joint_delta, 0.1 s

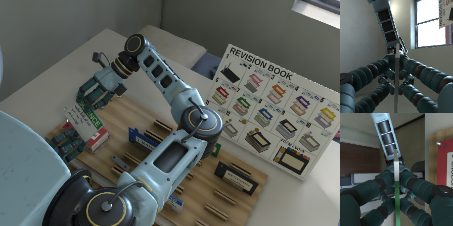R joints 84 16 -87 76 135 -88 73, 369 59 208, -66 41 -63, 67 -4 -74, 0, tips 19 -7 130, 19 8 131, -19 8 130, -19 -6 131. L joints 36 37 -117 106 -113 -95 106, 299 41 145, 66 -42 63, 67 -4 -74, 17, tips 18 16 131, 19 -17 131, -19 -17 131, -19 16 131. Torso joints 671. Base. Camera -67 -373 897, 60 24 -77, 47 -88 9

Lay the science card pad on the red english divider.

R500500500500500500501500t500521487i500465475m500467477r500534474 L511500507512510515496499t500501500i500500501m500500500r500500500 B500500500
